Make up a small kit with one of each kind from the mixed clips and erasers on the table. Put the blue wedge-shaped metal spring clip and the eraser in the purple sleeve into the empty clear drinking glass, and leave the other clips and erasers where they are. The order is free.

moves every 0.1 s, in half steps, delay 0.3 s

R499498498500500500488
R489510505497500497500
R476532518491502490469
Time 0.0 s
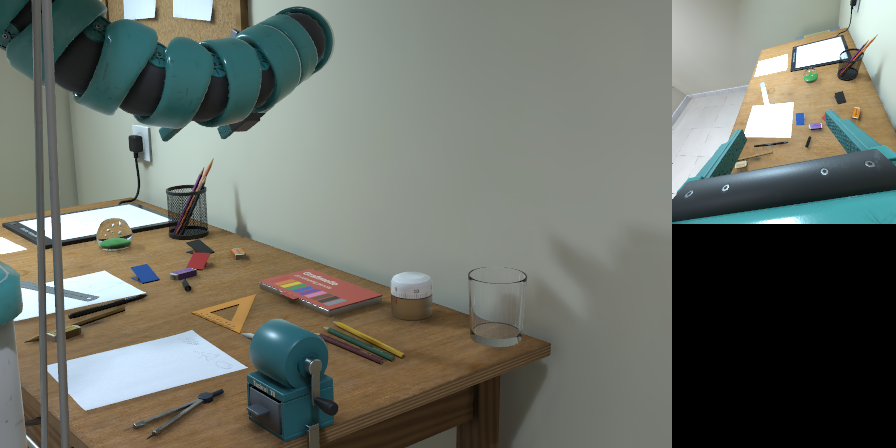C514 R444548590431554547561510579110e474520507

R463554530484504482500
R453570539479506477479
R443582548477508473500
R437592554478512469500
R435592555480514466500
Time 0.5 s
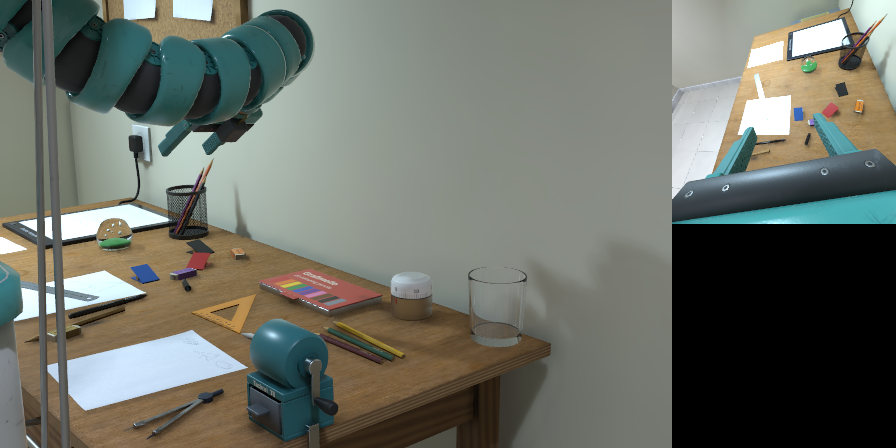C514 R437558596438566542564512576064e466520515

R438586556484514467500
R442574549487512470500
R450562542491510476500
R462548528494510481500
R472532519497508484500
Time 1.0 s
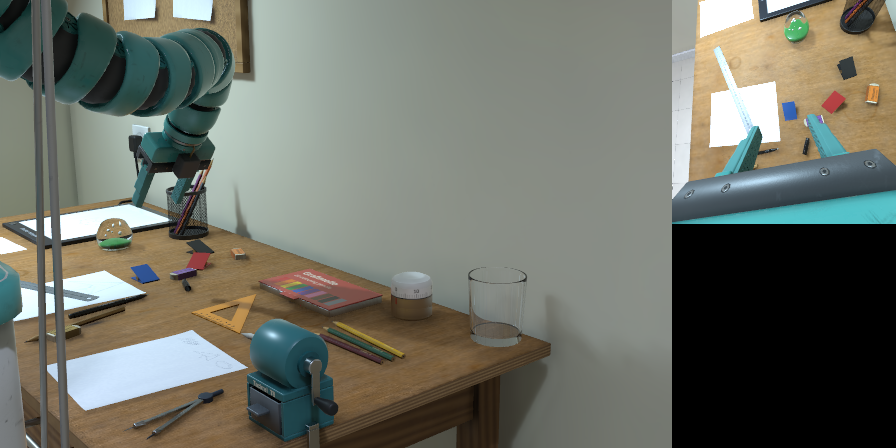C514 R421582611462586534573506568064e441520534

R486516510
R494506502
hold
R501500496499500498500
hold
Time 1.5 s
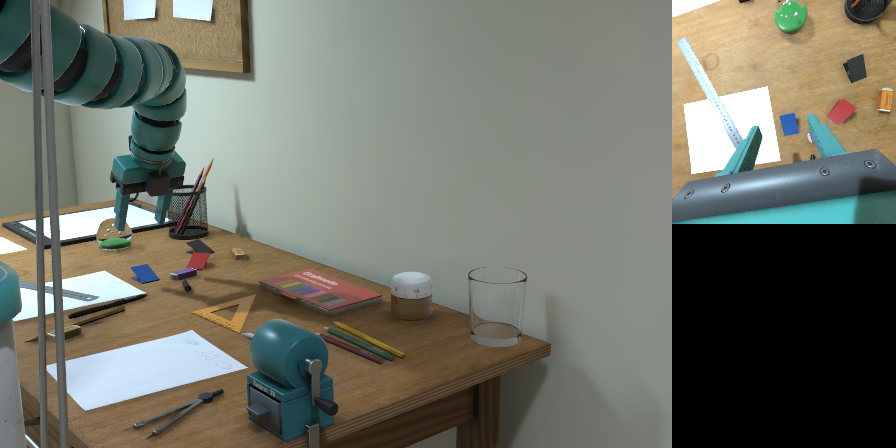C514 R415590617473591532577500564064e428520541

hold
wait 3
R501494496
R500494494
hold
hold
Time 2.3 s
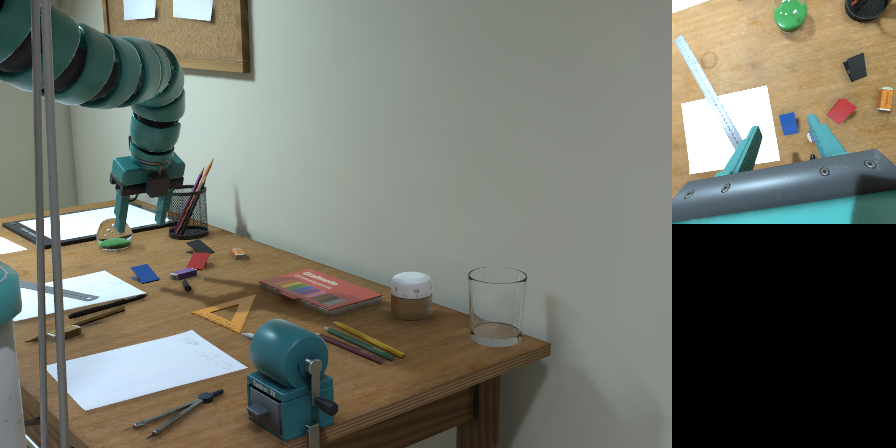C514 R415590617473591532577500564064e428520541

hold
R501520498500500500495
R503546497
R503562497
R502562499
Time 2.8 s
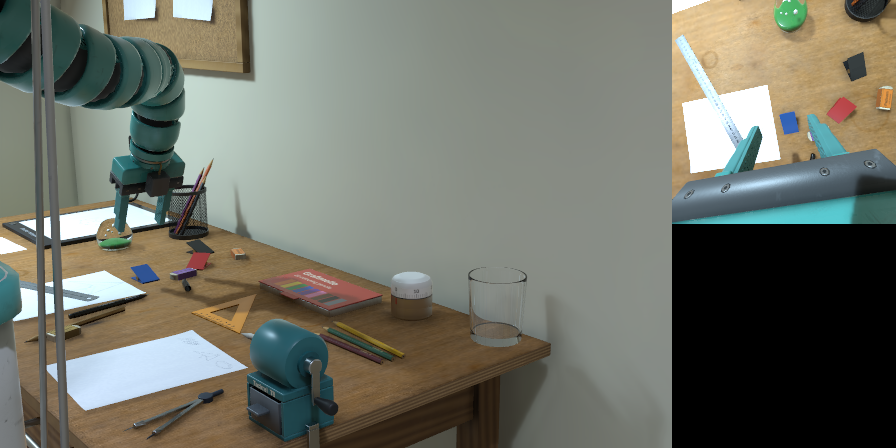C514 R415590616473591532577500564064e428520541

R501556498502502499500
R501550498502502499495
R499538498502500499500
R499526498501500498495
R501514496
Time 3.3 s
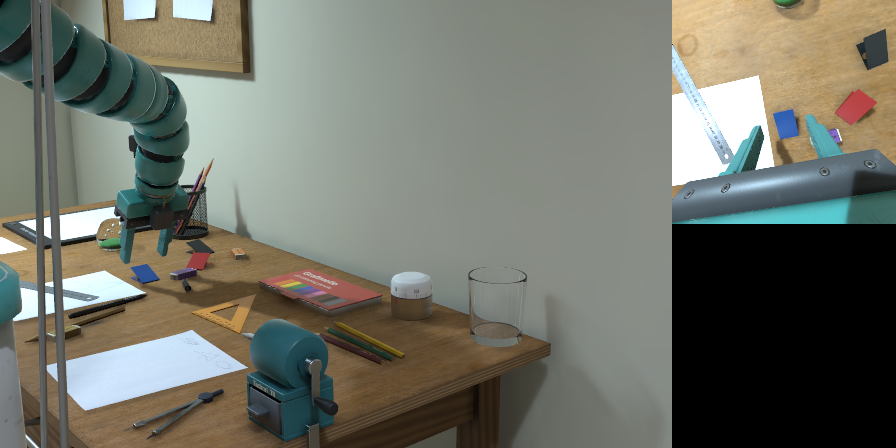C514 R416607616473591532577501564054e423523547

hold
R499496498
R499496496500500500495
hold
R501496498500500500495
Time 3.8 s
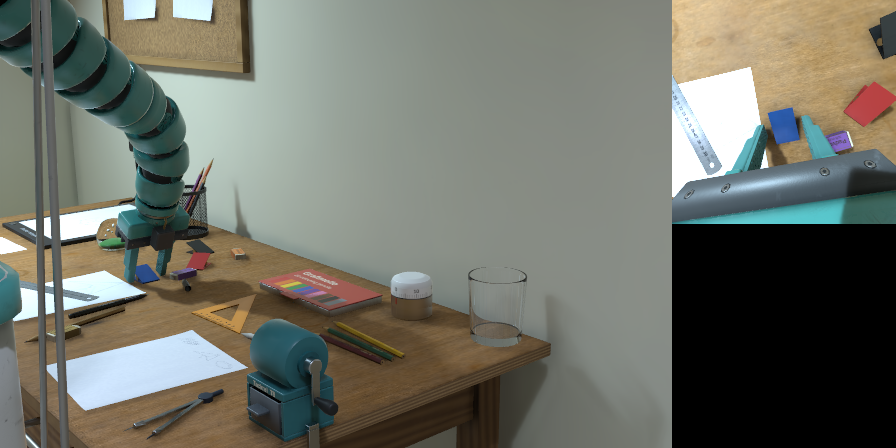C514 R416612616474591532577500564049e422523549

hold
R499496496500500500495
hold
R501496496500500500495
hold
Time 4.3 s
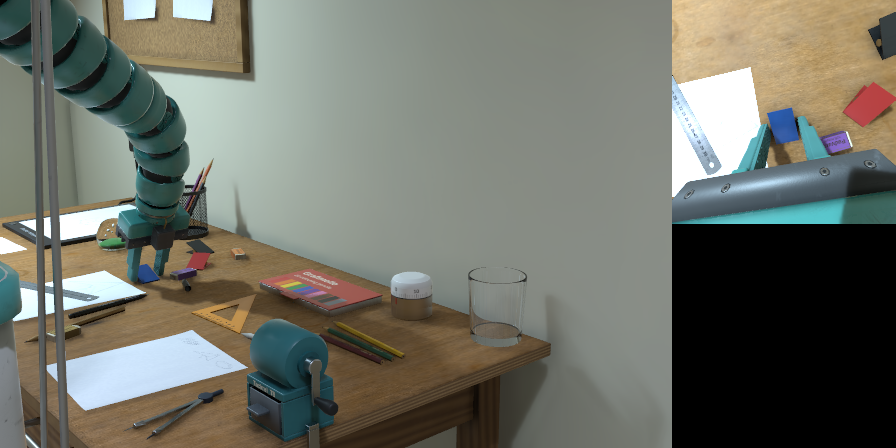C514 R416612616473591532577500564034e422522550

R499498498502500499495
hold
R499496496
hold
hold
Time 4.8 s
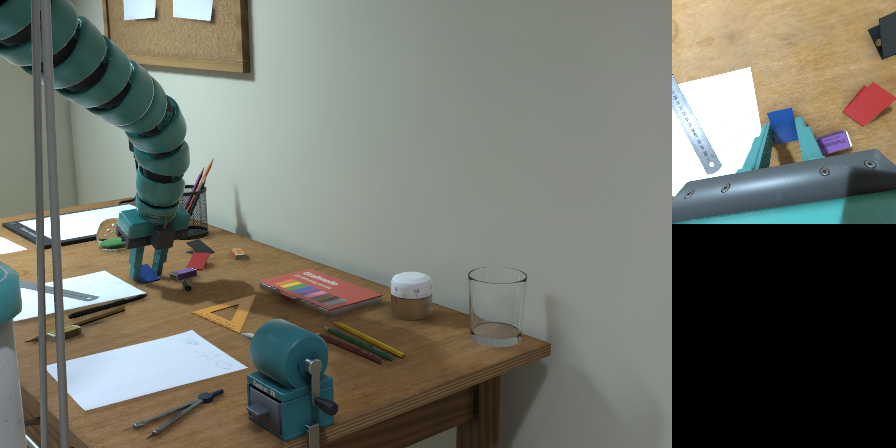C514 R416612616474591532577500564032e422523549

hold
hold
hold
R497496497
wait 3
R506472498
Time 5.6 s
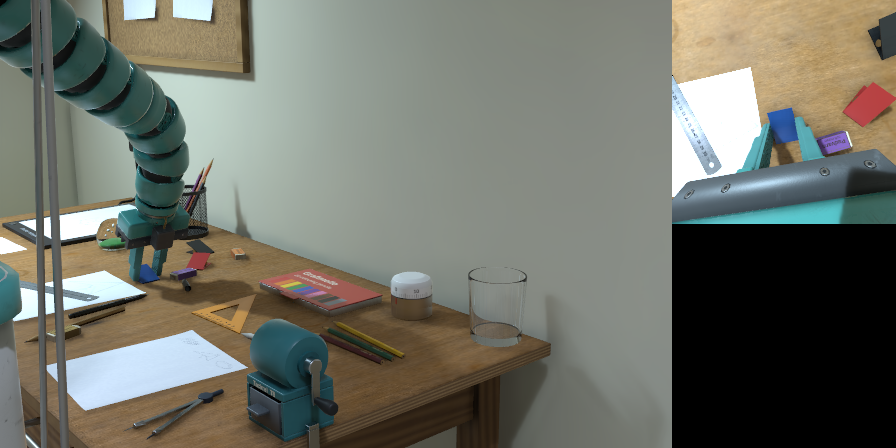C514 R415612616474591532577499564032e422523549

R516446497501498498500
R531426493505494494500
R550422485505488490500
R582434473509480483500
R610452463512474478500
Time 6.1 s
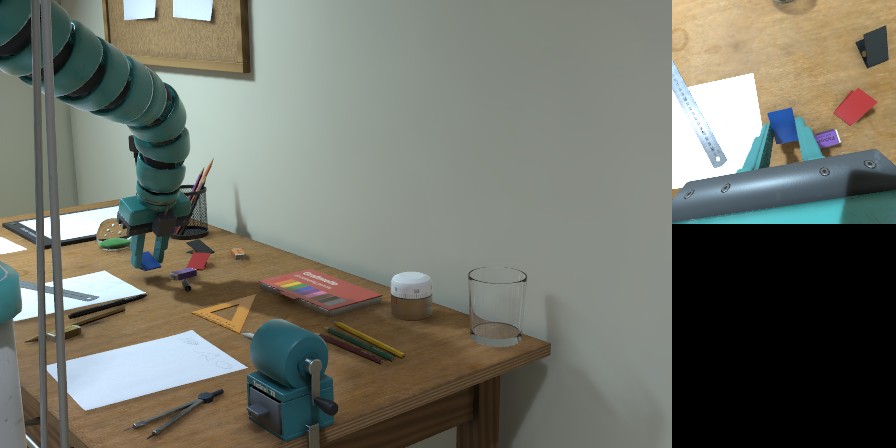C514 R418602616475591533576497565032e425522544

R627472449511470474500
R631480444510468470500
R628482439509468468500
R627484435507468469500
R625484435505468467500
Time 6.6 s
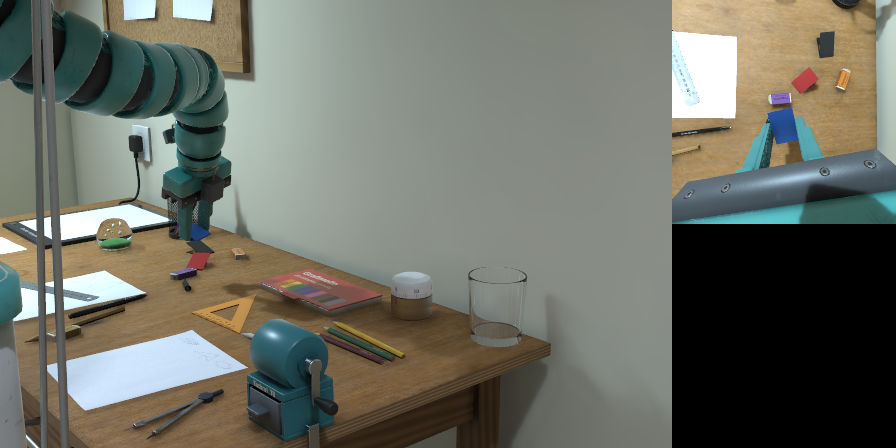C514 R446591607487592537555476580032e446522528

R625484435502466466500
R623484436498466467500
R625484435496466466500
R625486435494466466500
R623488436492466467500
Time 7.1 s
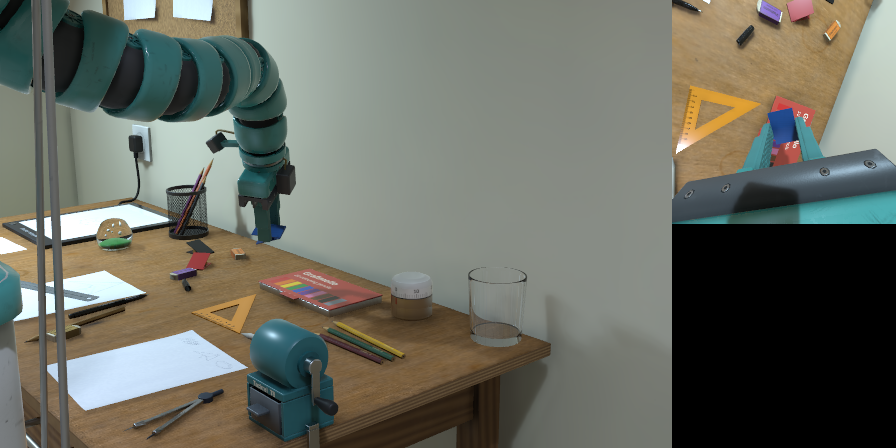C514 R479587590503592539518462591032e463520511

R625488435488468468500
R623488436486468469500
R620488435485468471500
R618488433483468472500
R609488432482470474500
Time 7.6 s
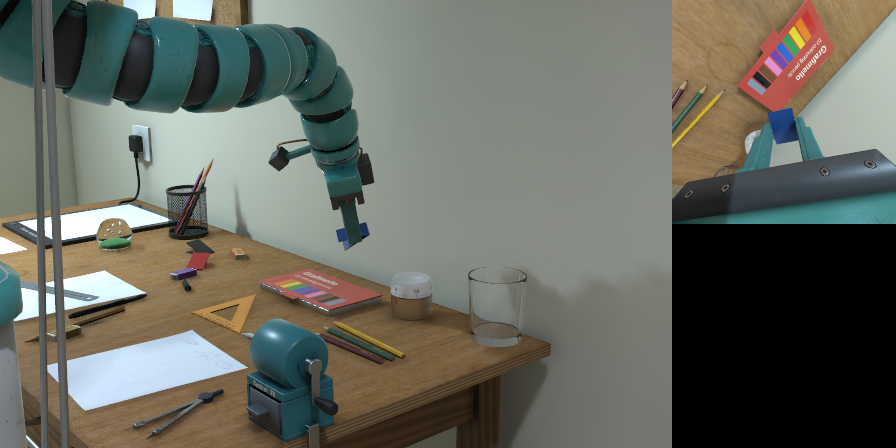C514 R512584573518592534479470593032e473516503

R600492430480474477500e532512488
R582492438484478480500
R572486447487480483500
R551492455488486489500
R531496472492490494500
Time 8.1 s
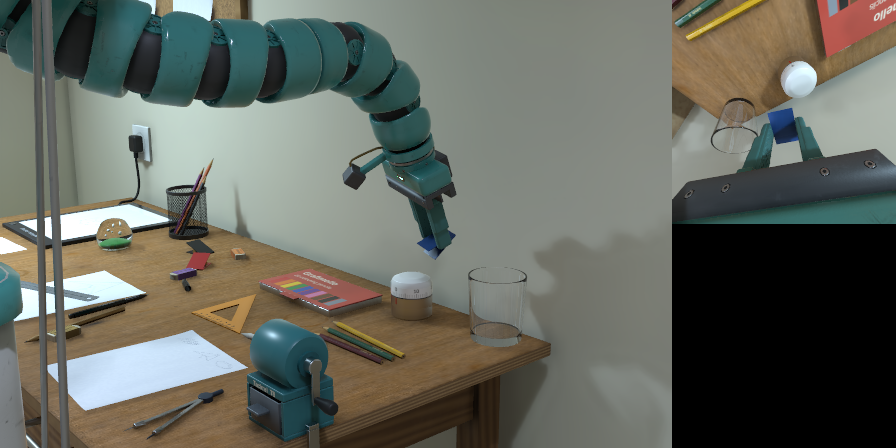C514 R540582556530592526451492587032e480516500

R514496485
hold
R498498499499500498500
hold
hold
